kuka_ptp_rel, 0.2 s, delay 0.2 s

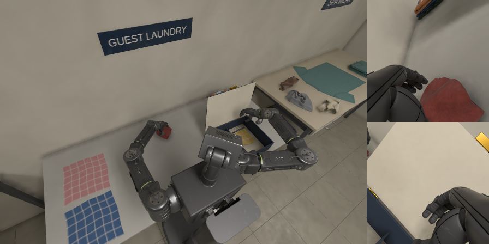R joints 82 123 -80 112 116 -47 -29, 340 -533 262, 20 4 -98, 97 17 20, 34, tips 13 16 104, 18 63 106, 3 62 105, -10 63 102, -23 65 91. L joints 72 10 -87 56 85 -41 -19, 629 -48 60, 7 -1 -100, -49 87 -4, 81, tips 12 10 103, 18 -89 104, 3 -90 106, -10 -90 102, -24 -88 86. Torso joints 722. Base. Camera -106 234 1116, 54 -34 -77, -48 -88 5

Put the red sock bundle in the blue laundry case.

R: GRIP(34.3)
L: PTP_REL {A1 -1.15, A2 -1.17, A3 0.48, A4 -2.40, A5 0.39, A6 0.60, A7 -1.99}
